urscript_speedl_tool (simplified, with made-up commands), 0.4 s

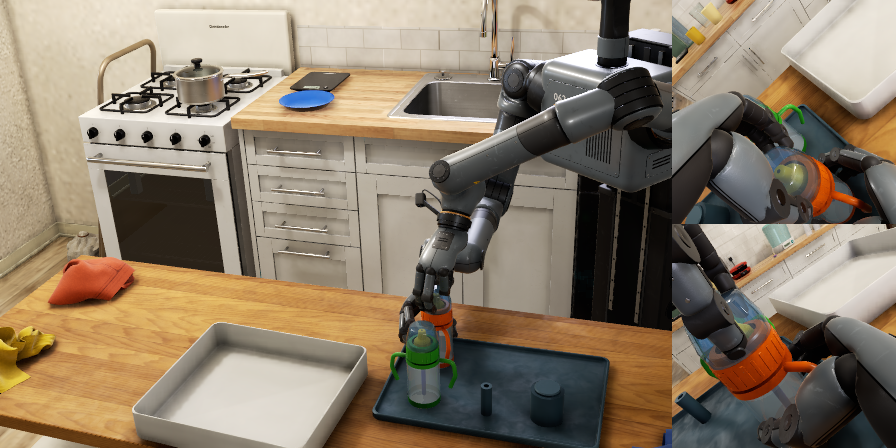R 130 958 1462, 35 41 -84, -92 -1 -38, 52, tips 16 12 123, 27 80 125, 6 82 125, -15 77 121. L 127 869 1457, 0 100 0, 50 1 87, 50, tips 17 -10 124, 26 -76 124, 6 -77 125, -13 -41 60. Base. Camera 1021, -3 43 90, 100 7 0

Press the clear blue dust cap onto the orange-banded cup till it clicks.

right: speedl(in_tool([0.000, 0.000, 0.000, 0.00, 0.00, 0.00]), a=5)
right: rq_move(156)
right: set_thumb([0.000, 0.000, 0.000])
right: set_index([0.000, 0.000, 0.000])
right: set_middle([0.000, 0.000, 0.000])
right: set_ring([0.000, 0.000, 0.000])
left: speedl(in_tool([0.001, 0.001, 0.019, 0.00, 0.00, 0.00]), a=5)
left: rq_move(158)
left: set_thumb([-0.006, -0.004, -0.002])
left: set_index([0.000, 0.003, -0.001])
left: set_middle([0.000, 0.004, -0.001])
left: set_ring([0.000, 0.003, 0.007])
set_base([0.000, 0.000, 0.000])
